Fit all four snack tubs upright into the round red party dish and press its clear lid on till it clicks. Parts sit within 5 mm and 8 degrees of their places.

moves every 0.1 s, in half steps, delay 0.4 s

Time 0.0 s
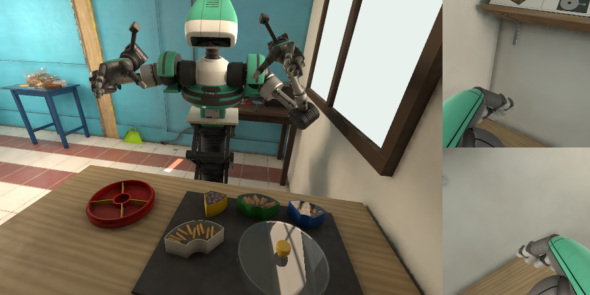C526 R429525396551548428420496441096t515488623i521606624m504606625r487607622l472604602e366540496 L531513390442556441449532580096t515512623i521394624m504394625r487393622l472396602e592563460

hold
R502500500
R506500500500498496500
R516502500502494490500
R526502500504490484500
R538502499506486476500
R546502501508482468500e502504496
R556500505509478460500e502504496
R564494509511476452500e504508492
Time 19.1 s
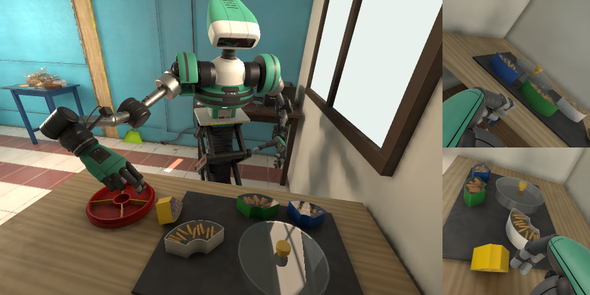C526 R439587365522595522585492447064t515508625i524586626m506586625r491540566l479539560e416560445 L548599434417526451449500586096t515512623i521394624m504394625r487393622l472396602e603582559

R542500493482472490500
R540502491484476490500
R538504491488482492500
R532506494494490496500
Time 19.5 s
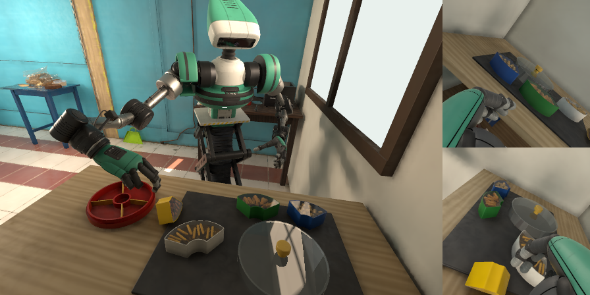C526 R448586363522597513593483467066t515506625i524587626m506587625r491540566l479539560e420560442 L548599434417526451449500586096t515512623i521394624m504394625r487393622l472396602e603582559

R518504498498496498500
R506502500
hold
hold
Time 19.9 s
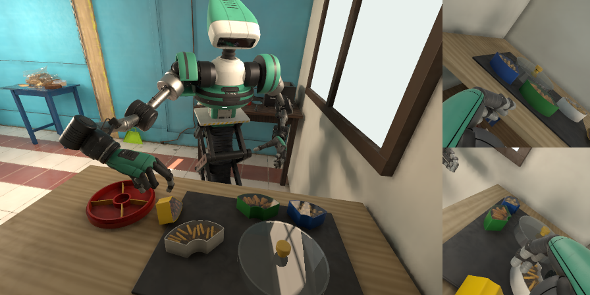C526 R457587361527596506596474487066t515506625i524587626m506587625r491540566l479539560e425560439 L548599434417526451449500586096t515512623i521394624m504394625r487393622l472396602e603582559

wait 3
R498500500
hold
hold
R498500502
R496512508498502496500
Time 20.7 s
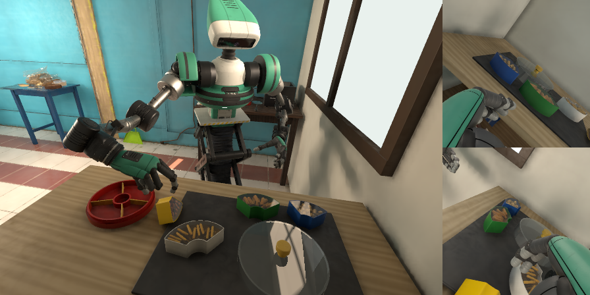C526 R459587361527596506596474488066t515506625i524587626m506587625r491540566l479539560e427561438 L548599434417526451449500586096t515512623i521394624m504394625r487393622l472396602e603582559

R496524512498502492500
R496536514498504490500
R500540512498504488500
R506544510500504488500
R514542506500504488500
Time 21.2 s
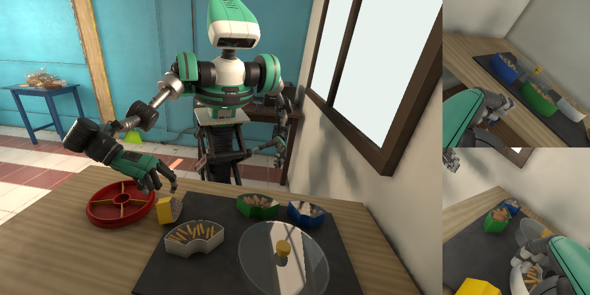C526 R458588361528596505595473487066t515506625i524587626m506587625r491540566l479539560e426562439 L548599434417526451449500586096t515512623i521394624m504394625r487393622l472396602e603582559

R514536502498504490500
R512528500498502492500
hold
R502504500
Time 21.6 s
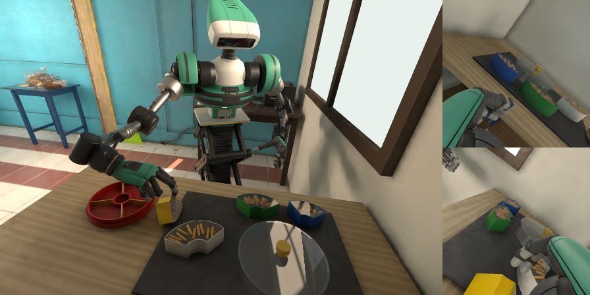C526 R458596364536593503592465485066t515506625i524587626m506587625r491540566l479539560e425568444 L548599434417526451449500586096t515512623i521394624m504394625r487393622l472396602e603582559

hold
Rt500505500i500496500m500495500
hold
Ri500496500m500495500
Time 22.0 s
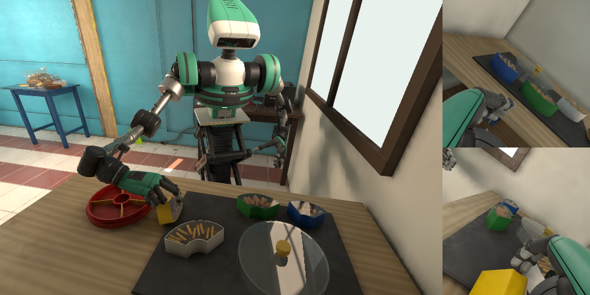C526 R461602364541591502590460484066t515506625i524587626m506587625r491540566l479539560e426571445 L548599434417526451449500586096t515512623i521394624m504394625r487393622l472396602e603582559

Rt500504500i500496500m500495500
Rt500504500i500495500m500495500
Rt500504500m500495500
Rt500504500i500495500m500495500
Rt500504500i500495500m500495500
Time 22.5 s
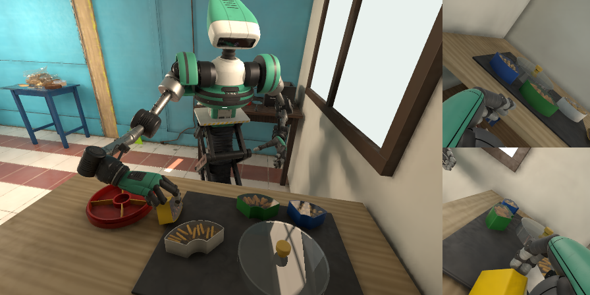C526 R461602364541591502590460484057t515510625i524583626m506582625r491540566l479539560e426571445 L548599434417526451449500586096t515512623i521394624m504394625r487393622l472396602e603582559

Rt500504500i500495500m500495500
Rt499500500i500494500m500495500
Rt500499500i500494500m500500499
Ri500497500
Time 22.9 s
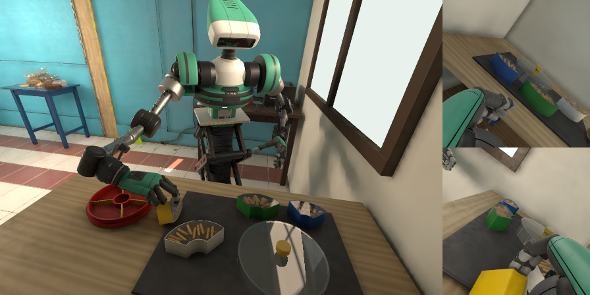C526 R461602364541591502590460484048t515515625i524578626m506577625r491540566l479539560e426571445 L548599434417526451449500586096t515512623i521394624m504394625r487393622l472396602e603582559

Rt501511499i500497499m500496499r500500499l500501499
Rt501520497i499494498m500491498r500500497l500500498
Rt502525494i499490497m500489497l501500497
Rt502523495r499500497l501500497
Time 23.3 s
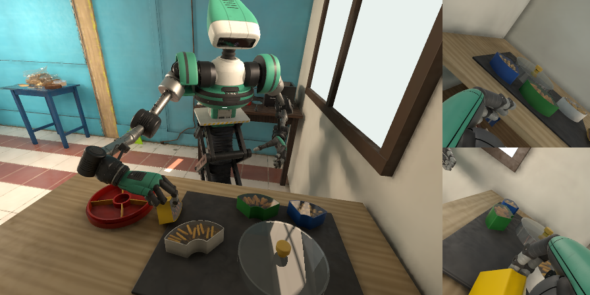C526 R461602364541591502590460484043t515515625i524573626m506573626r491540566l479539560e426571445 L548599434417526451449500586096t515512623i521394624m504394625r487393622l472396602e603582559

Rt502523495i499489498m499488497r499500497
Ri499488498l501500497
Rr500500497l500500498
hold
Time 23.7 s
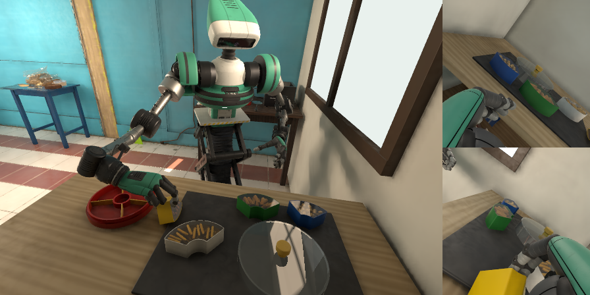C526 R461602364541591502590460484040t515517624i524572625m507573625r491540564l479539558e426571445 L548599434417526451449500586096t515512623i521394624m504394625r487393622l472396602e603582559

Rt501523495r500501497l500501498
hold
hold
Rm500488496r500501498l500501498
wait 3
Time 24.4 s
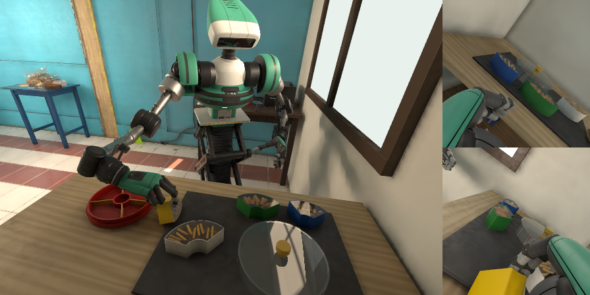C526 R461602364541591502590460484040t515517624i524572626m506572625r490541557l478540552e426571445 L548599434417526451449500586096t515512623i521394624m504394625r487393622l472396602e603582559

Rr500502499l500501500
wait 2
R500498502
R500494502
R500486500
R500478500
R500472500
R500470502
R500476502
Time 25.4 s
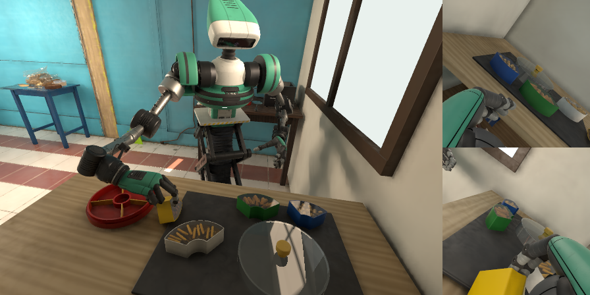C526 R461602364541591502590460484040t515517624i524572626m507572625r490543556l478542551e426571446 L548599434417526451449500586096t515512623i521394624m504394625r487393622l472396602e603582559

R500488500
hold
hold
hold
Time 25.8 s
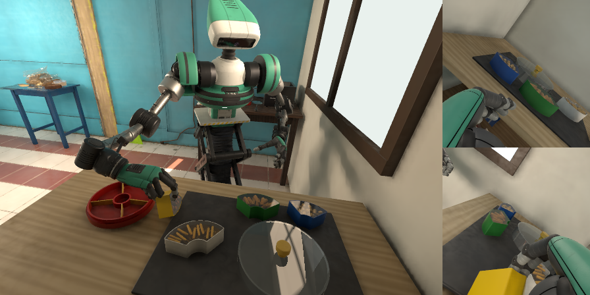C526 R461596364541591501590460484040t515517624i524572626m507572625r490543556l478542551e425570445 L548599434417526451449500586096t515512623i521394624m504394625r487393622l472396602e603582559

Re486494504
Re472484506
Re466476506
R500500502e466472504
Re468472504
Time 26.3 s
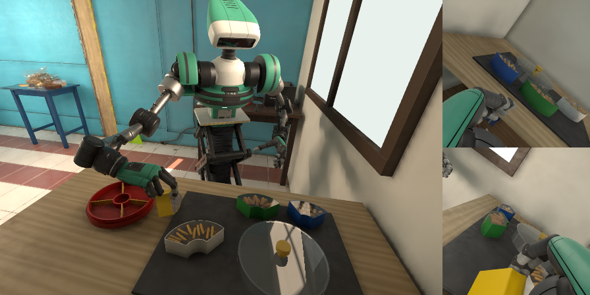C526 R461595364541591502590460484040t515517624i524572626m507572625r490543556l478542551e425570445 L548599434417526451449500586096t515512623i521394624m504394625r487393622l472396602e603582559

Re470470502
R500500502500500498500e474468502
Re476468500
Re480468500
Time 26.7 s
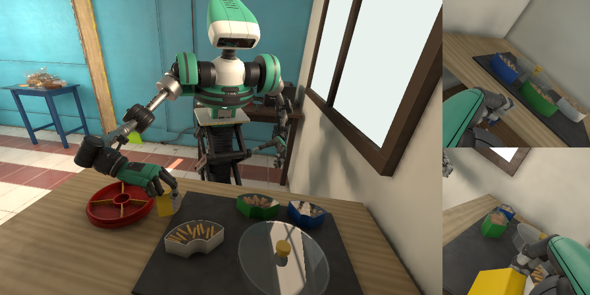C526 R461595364541591501590460484040t515517624i524572626m507572625r490543556l478542551e419565446 L548599434417526451449500586096t515512623i521394624m504394625r487393622l472396602e603582559

R498500500e482468498
R498498500e486470498
R498500500502502500500e492484500
Re498494500
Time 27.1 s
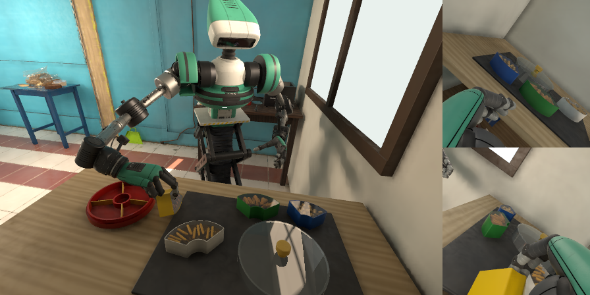C526 R461595364541591501590460484040t515517624i524572626m507572625r490543556l478542551e413559446 L548599434417526451449500586096t515512623i521394624m504394625r487393622l472396602e603582559

hold
hold
hold
R502482504
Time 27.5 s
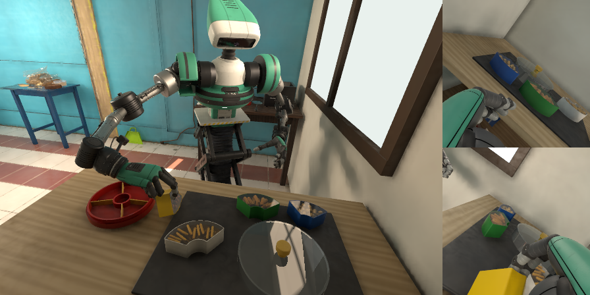C526 R461595364541591501590460483040t515517624i524572626m507572625r490543556l478542551e410553446 L548599434417526451449500586096t515512623i521394624m504394625r487393622l472396602e603582559

R506464508500500498500
R518456516498508492500
R530462524498514486500
R534476530496520480500
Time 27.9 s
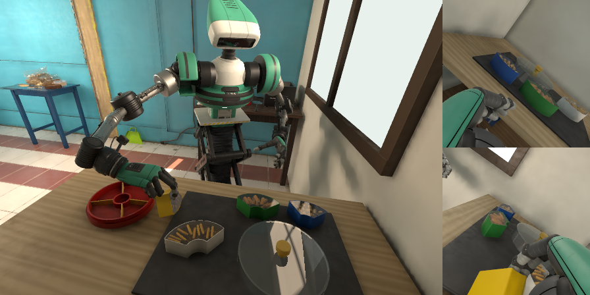C526 R461595364541591502590460483040t515517624i524572626m507572625r490543556l478542551e410553446 L548599434417526451449500586096t515512623i521394624m504394625r487393622l472396602e603582559

R534490530494524474500
R532502530494526474500
R534508530492524474500e469510552
R534514528490524474500e479524550
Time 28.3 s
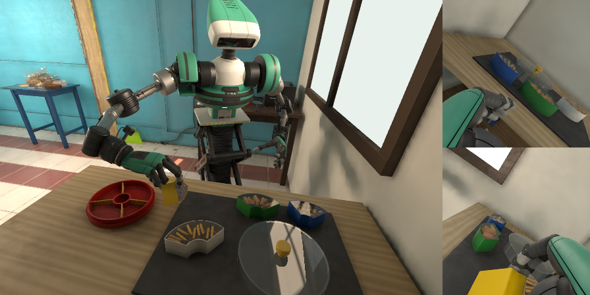C526 R466587367547588497586454478040t515517624i524572626m507572625r490543556l478542551e405552450 L548599434417526451449500586096t515512623i521394624m504394625r487393622l472396602e603582559

R530524526490524476500e491542552
R524532522490524476500e503562554
R518538518488524476500e519584558
R514544512486522478500e535596560
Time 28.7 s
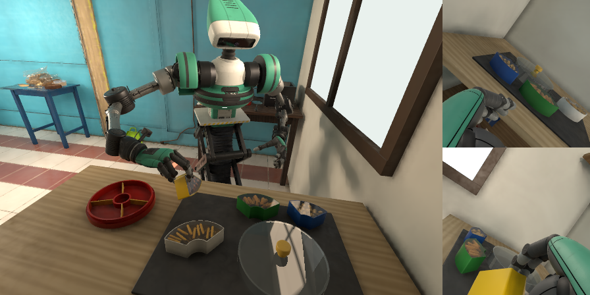C526 R472587372559579484573440468040t515517624i524572626m507572625r490543556l478542551e397552462 L548599434417526451449500586096t515512623i521394624m504394625r487393622l472396602e603582559

R508546508488520484500e547594557
R504544506492514490500t502523495i498489497m499487495e545574541
R502536502e536548523
R502520500
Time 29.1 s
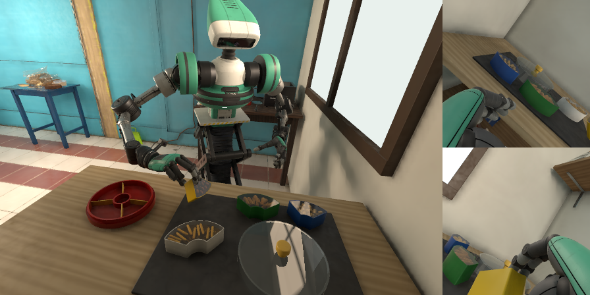C526 R478594376567565464553424461040t515517624i524572626m507572625r490543556l478542551e397564473 L548599434417526451449500586096t515512623i521394624m504394625r487393622l472396602e603582559

hold
hold
R502504500
Rt501517497i499492498m500491497
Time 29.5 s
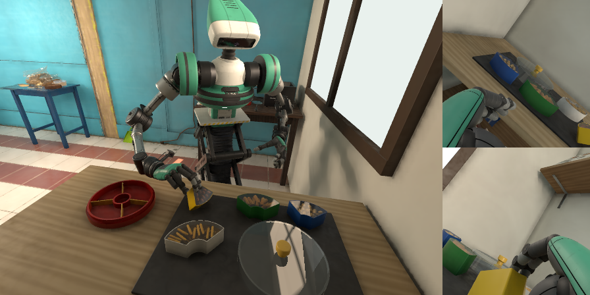C526 R478602377568559456545420461039t516517624i523572625m506572625r490543556l478542551e405580482 L548599434417526451449500586096t515512623i521394624m504394625r487393622l472396602e603582559

R502502500t500506499i500497499m500497499
R502500500t500499500i500501500m500501500e504506500
R504500498t500499500i500501500m500501500e508510502
R504498498t500498500i500502500m500501500e508508500
R504496498t500498500i500502500m500502500e508506500
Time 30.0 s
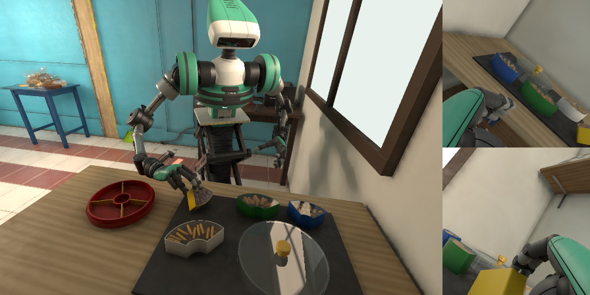C526 R478602377568559456545419461040t516517624i523572625m506572625r490543556l478542551e406581482 L548599435417526451449500586096t515512623i521394624m504394625r487393622l472396602e603582559

R504494498t500495500i500506500m500506500r500499501l500499501e508506500
R504494498t499491500i500512500m500512500r500499502l500500503e506506500
R502494498t499499500i500504500m500504500r500498506l500499503e504506502
R490496506t499496500i500505500m500506500r500499504
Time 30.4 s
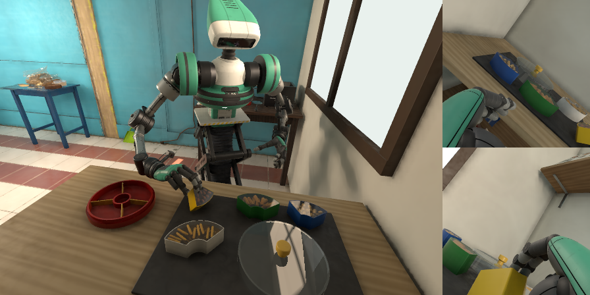C526 R479602376568559456545420461044t516515624i523574625m506574625r490543556l478542551e408582482 L548599434417526451449500586096t515512623i521394624m504394625r487393622l472396602e603582559

R476496516t500493500i500508500m500508500r500497504l501498505
R466498522t500491500i500511500m500511500r500498504
R464500525l500500503
R464494523l500500502
